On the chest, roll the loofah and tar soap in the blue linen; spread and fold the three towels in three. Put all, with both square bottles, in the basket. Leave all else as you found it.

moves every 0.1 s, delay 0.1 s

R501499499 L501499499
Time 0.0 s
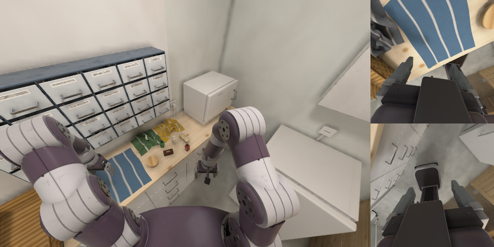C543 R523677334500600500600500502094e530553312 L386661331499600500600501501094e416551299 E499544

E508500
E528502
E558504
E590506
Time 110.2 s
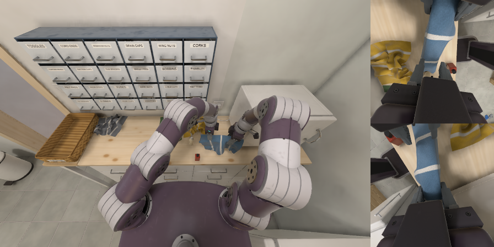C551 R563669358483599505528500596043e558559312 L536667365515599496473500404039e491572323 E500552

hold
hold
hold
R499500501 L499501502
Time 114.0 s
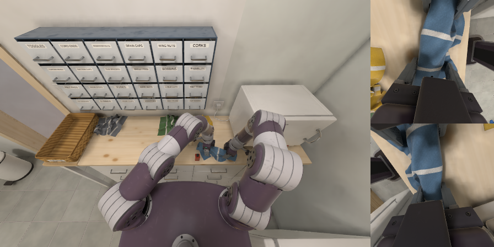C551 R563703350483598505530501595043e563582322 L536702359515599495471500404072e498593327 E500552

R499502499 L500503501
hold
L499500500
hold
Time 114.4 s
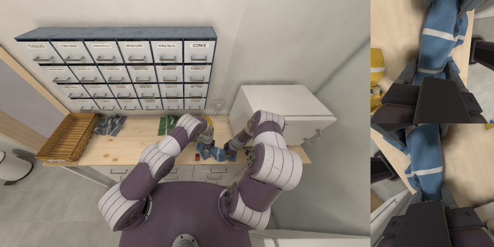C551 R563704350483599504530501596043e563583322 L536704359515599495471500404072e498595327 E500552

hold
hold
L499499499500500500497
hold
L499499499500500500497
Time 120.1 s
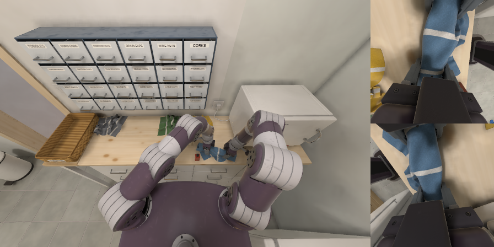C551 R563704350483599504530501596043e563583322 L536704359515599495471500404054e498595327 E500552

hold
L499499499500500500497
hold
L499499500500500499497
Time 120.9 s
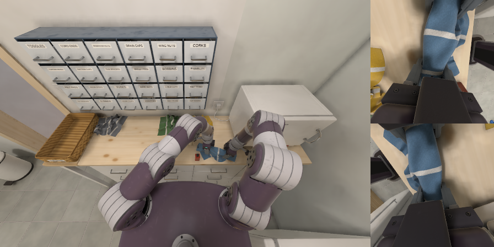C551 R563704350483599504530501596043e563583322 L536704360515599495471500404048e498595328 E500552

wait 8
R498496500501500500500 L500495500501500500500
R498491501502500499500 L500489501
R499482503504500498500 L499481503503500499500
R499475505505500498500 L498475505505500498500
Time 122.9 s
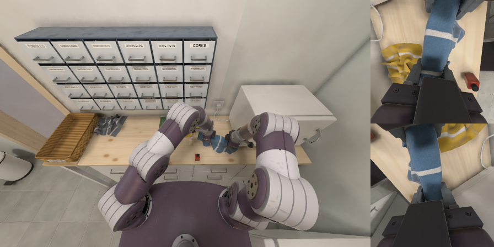C551 R563680363494593535528468590043e554569305 L536680372525593525472532409048e493574322 E500552

R500496514511500496500 L501496514511500496500
R500497510509500497500 L501498509508500496500
R499497506506500498500 L500499507508499497497
R499498503504500499500 L499499506508499498500
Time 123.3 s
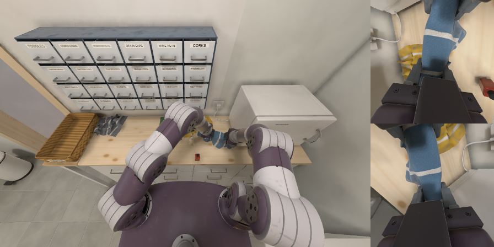C551 R564678370499587550526452584043e551575297 L537678379531586539475548416048e491574322 E500552

R499497501502500499500e502496507 L498498503508499499500e486522480
R500496501 L497498501506499499500
L498502500502500500497
L498502499
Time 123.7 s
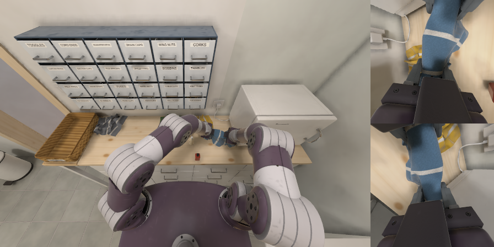C551 R564677371500585553525449582043e551574299 L537677382533581549477557421048e486583315 E500552

hold
L498499498501500500497
hold
hold
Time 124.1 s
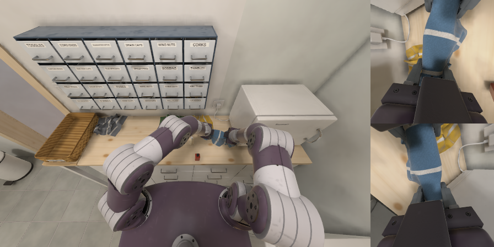C551 R564677371500585553525449582043e551574298 L537677381533581549476557421048e486583314 E500552

hold
hold
R499499499
L499499499
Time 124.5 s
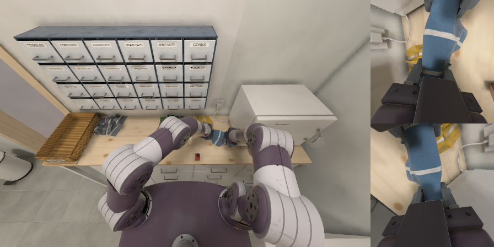C551 R564677371500585553525449582043e551574298 L537677381533581549476557422048e486583314 E500552

hold
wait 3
R499505496497500501500 L499505496497500500500
R498512491494500502500 L499513492494500501500
R498518483492500503500 L499519485491500503500
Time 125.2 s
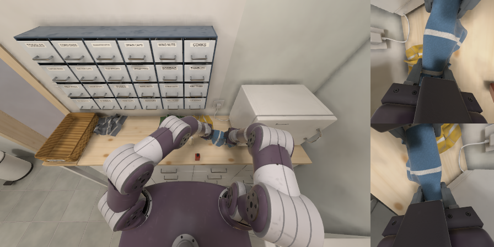C551 R564678371500586551525450583043e552574300 L537678381533582548476556421048e487582316 E500552

R498519475490500504500 L499521477489500504500
R498516474490500504497 L499517477490500503500
R498511479492500503500e506499509 L498511481493500503497e509497508
R498508483493500502500 L497508484494500503500
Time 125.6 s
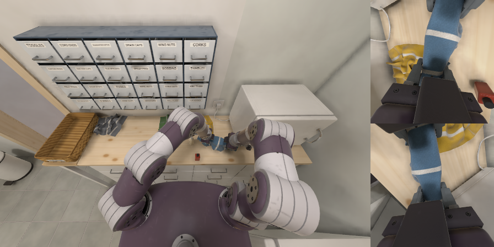C551 R563687361494592538528465589043e555573305 L536687372528590534474541413047e495579322 E500552

R498506484494500501500 L498507485494500502500
R499507484494500501500 L499508484494500501500
R499510480491500503500e508501511 L499511482490500502500
R498514475486501505500 L499515477485500504500
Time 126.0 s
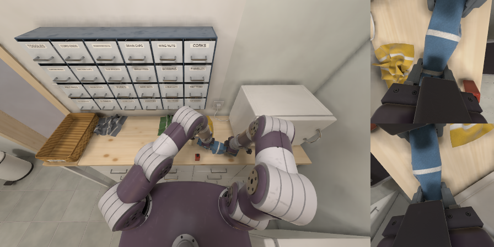C551 R563691355492595530528473592043e557573308 L536691366525593528473534410047e497580323 E500552

R498516475484501505500 L500518477483500505500
R498517479483500506500 L499519481483500505500
R498515485486500505500 L499515487486500504500
R498510491491500503500 L499510493490500503500
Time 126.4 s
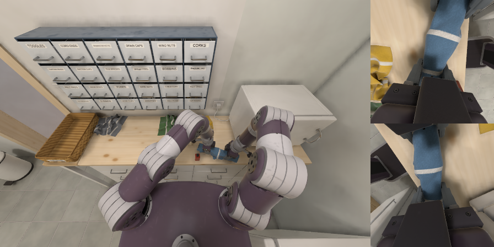C551 R562699344483598505530501595043e565576323 L536700356517598502471507405047e499589325 E500552

R498504495495500501500 L498504496495500502500
L497501497498500501497
hold
hold
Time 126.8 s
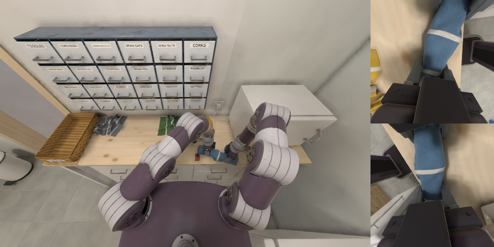C551 R562701343482598498530508595043e566577325 L536702355515599495470499404047e499591326 E500552

L499501500
hold
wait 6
R500499500501500500500
R500500502 L499501501
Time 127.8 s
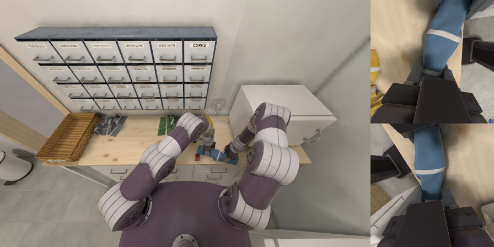C551 R562701343482598498530507595043e566577325 L536702355514599495470499404047e499591326 E500552

R500501504502500499500 L499501502
R500502506504499499500 L499501503
R501502507504499499500 L499501503
R501502507504500499500 L499501503
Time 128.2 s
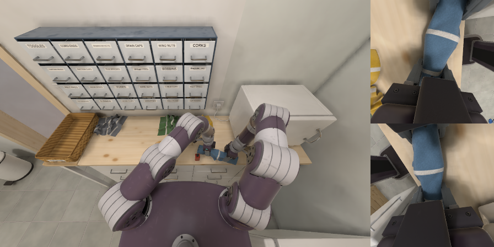C551 R562702345482598501530504595043e566578325 L536702356514599494470499404047e499592326 E500552

R500502504
R500501503502500499500 L499501501
hold
hold
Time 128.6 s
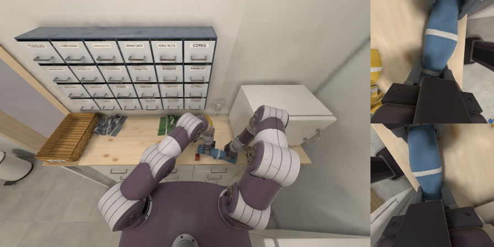C551 R563703347483598505529500596043e565580325 L536702357514599494471499404047e499592327 E500552

hold
R499500500500500500523 L499501500501500499521
hold
hold
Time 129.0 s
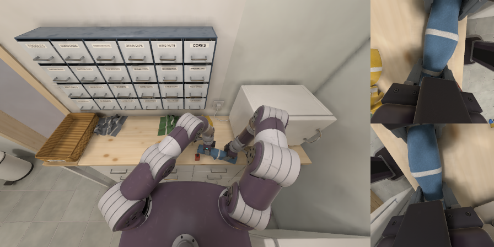C551 R563703348483598505529500596064e565580325 L536702357515599495471499404049e499592327 E500552

L499499500
hold
hold
hold
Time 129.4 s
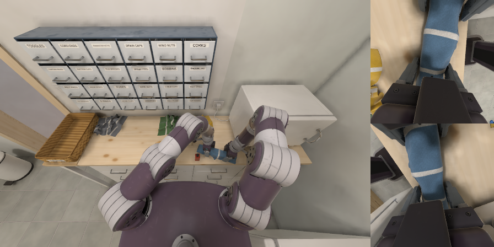C551 R563703347483598505529500596066e565580324 L536703357515599495471500404068e499592327 E500552

hold
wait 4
R500493498 L498494499
R501486497 L497487500
R503477497 L496477500
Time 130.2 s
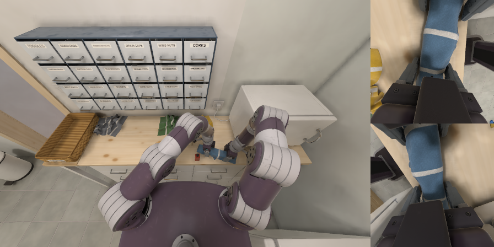C551 R563701347483598505529500596066e565577323 L536701357515599495471500404068e498590326 E500552

R503472497 L495471500
R502473498 L495472501
R501477499500501500500 L494476501500499501500
R500481500499503500500 L493479502499497501500
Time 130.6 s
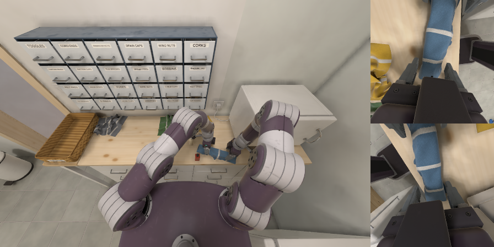C551 R565690347483598506530500596066e565568319 L534690358515599496471500404068e495581325 E500552

R499482501499504499500 L493480503500496501500
R498483502499506499500 L492481502500495501500
R498484502499507499500 L492482502500493501500
R498485503499509499500 L492483502500491501500
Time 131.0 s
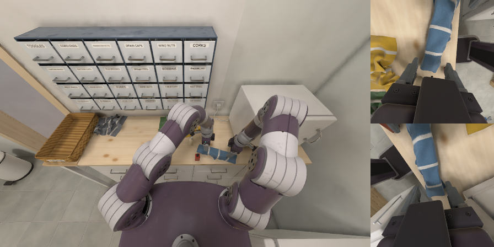C551 R565684347485599506536500593066e563563317 L531683359514599496476500403068e493576324 E500552

R498486504499511498500 L491484502499489502500
R497488505499513498500 L490487503499487502500
R496490506499514498500 L489489504500486502500
R494493507499515498500 L488491503500485503500
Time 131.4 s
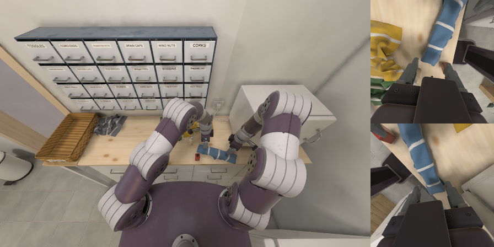C551 R564678350488599507551500586066e561558316 L528676360513599498493499400068e490571323 E500552

R494494507499516498500 L489493503500485503500
R495496505499513499500 L492496502500488502500
R496498503499508499500 L494498501499492501500
hold
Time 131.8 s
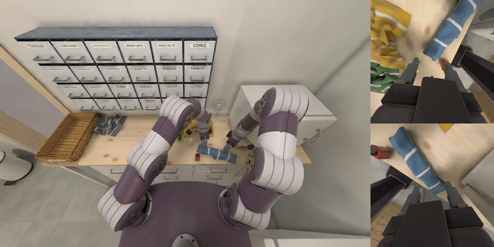C551 R562676353492599507568500573066e558556317 L524673362509600500514499401068e489568322 E500552

R499499500500501500500
L499499499
R499499499
L498499499501499500500
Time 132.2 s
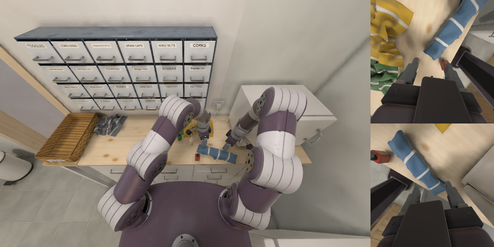C551 R562675353493599507571500571066e557556317 L523673362509600499517498402068e488568322 E500552

R498499500500501500500 L496499501501498500500
R497499501501503499500 L494499503501495501500
R496499504501506499500 L491499507502491501500
R495499506501509499500 L487499509503488502500
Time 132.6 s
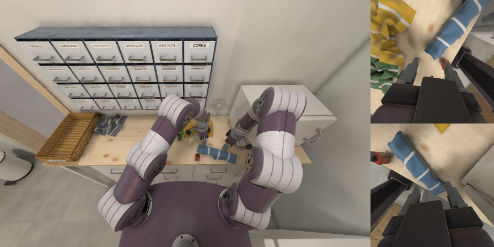C551 R561675354493599508572500569066e557556318 L522673363508600501521499402068e488568323 E500552

R494500506501509499500 L486500510503487502500
R494499507501509499500 L486500510503486501500
R494499508502509499500 L486500510503486501500
R494500508502509499500 L487500509502486502500
